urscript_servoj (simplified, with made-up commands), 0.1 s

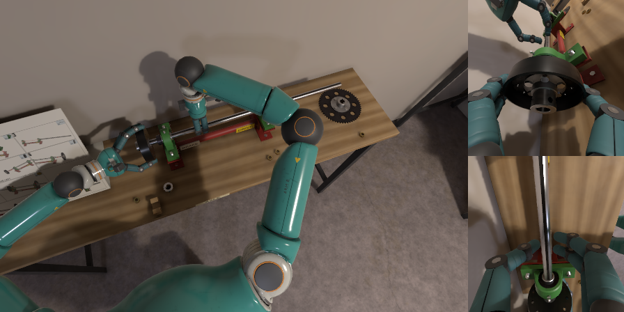R joints 144 70 -97 87 -64 91 46, 559 -208 128, 0 2 -100, -100 1 0, 20, tips 0 -18 144, 12 20 145, -12 19 145. L joints 93 67 -56 116 -97 21 -141, 554 -27 107, 35 -89 -28, -64 -2 -77, 106, tips 0 60 146, 12 -63 148, -12 -63 148. Torso joints 332. Base. Camera 108 -150 841, 39 -16 -91, -35 -94 1
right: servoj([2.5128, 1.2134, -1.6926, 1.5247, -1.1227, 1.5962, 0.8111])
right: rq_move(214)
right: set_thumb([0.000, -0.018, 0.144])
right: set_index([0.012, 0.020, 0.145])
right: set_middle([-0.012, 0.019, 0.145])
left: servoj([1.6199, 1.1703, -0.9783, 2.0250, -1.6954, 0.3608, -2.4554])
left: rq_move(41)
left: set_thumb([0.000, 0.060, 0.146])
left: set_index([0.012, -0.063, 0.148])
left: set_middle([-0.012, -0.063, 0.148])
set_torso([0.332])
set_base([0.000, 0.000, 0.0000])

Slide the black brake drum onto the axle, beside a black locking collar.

right: servoj([2.4880, 1.2191, -1.6958, 1.5501, -1.1377, 1.5660, 0.8217])
right: rq_move(202)
right: set_thumb([0.000, -0.023, 0.146])
right: set_index([0.012, 0.022, 0.147])
right: set_middle([-0.012, 0.022, 0.147])
left: servoj([1.6208, 1.1719, -0.9772, 2.0271, -1.6969, 0.3612, -2.4529])
left: rq_move(71)
left: set_thumb([0.000, 0.023, 0.145])
left: set_index([0.012, -0.039, 0.150])
left: set_middle([-0.012, -0.038, 0.150])
set_base([0.000, 0.000, -0.0001])
